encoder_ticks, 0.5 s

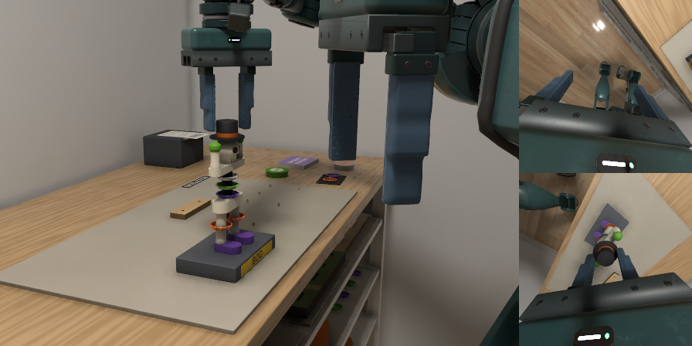R joints 109 52 -95 112 -75 95 132, 412 -210 1056, 0 0 -100, 95 32 0, 40. L joints 105 51 -80 123 -70 103 -105, 348 182 1084, 0 0 -100, 0 -100 0, 110. Torso joints 388. Base. Camera 471 535 1165, -13 -96 -24, -99 14 0
3292,2635,972,3319,1195,3132,3548,40,3238,2628,1139,3443,1248,3216,849,110,388,0,0,2048

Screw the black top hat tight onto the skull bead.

3362,2710,1024,3361,1267,3220,3540,60,3238,2627,1139,3443,1248,3216,850,110,388,0,0,2048
